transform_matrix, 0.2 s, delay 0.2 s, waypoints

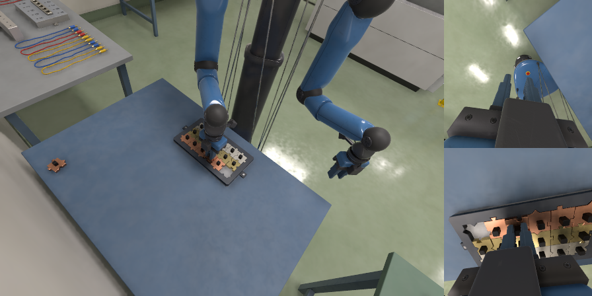R 345 -121 45, -1 0 -100, -49 -87 0, 13. L 327 364 88, 0 0 -100, 24 -97 0, 28. Base. Camera 834 -70 791, -58 -2 -81, -20 97 12
right matrix: 0.874 -0.485 -0.006 0.345 -0.485 -0.874 0.004 -0.121 -0.007 -0.001 -1.000 0.045; gripper: 0.013
left matrix: 0.971 0.238 0.000 0.327 0.238 -0.971 0.001 0.364 0.000 -0.001 -1.000 0.088; gripper: 0.028
base: 0.000 0.000 0.000

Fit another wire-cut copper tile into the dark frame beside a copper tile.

right matrix: 0.870 -0.493 0.001 0.345 -0.493 -0.870 0.003 -0.121 0.000 -0.003 -1.000 0.035; gripper: 0.000
left matrix: 0.971 0.238 0.000 0.327 0.238 -0.971 0.001 0.363 0.000 -0.001 -1.000 0.088
base: 0.000 0.000 0.001
